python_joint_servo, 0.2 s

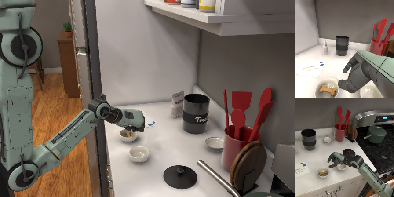R joints -32 -15 131 -5 -63 46, 452 262 103, 15 52 -84, 99 -8 13, 15, tips 20 32 149, 20 80 150, 8 52 89, -13 48 80. Torso joints 757. Camera 283 -801 707, 20 90 -39, 98 -21 0
arm.servo_j([-0.563, -0.259, 2.287, -0.083, -1.098, 0.807])
arm.gripper.move(0.015)
arm.move_thumb(0.020, 0.032, 0.149)
arm.move_index(0.020, 0.080, 0.150)
arm.move_middle(0.008, 0.052, 0.089)
arm.move_ring(-0.013, 0.048, 0.080)
torso.move(0.757)

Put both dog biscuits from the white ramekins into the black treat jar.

arm.servo_j([-0.572, -0.260, 2.287, -0.094, -1.111, 0.817])
arm.move_index(0.020, 0.080, 0.151)
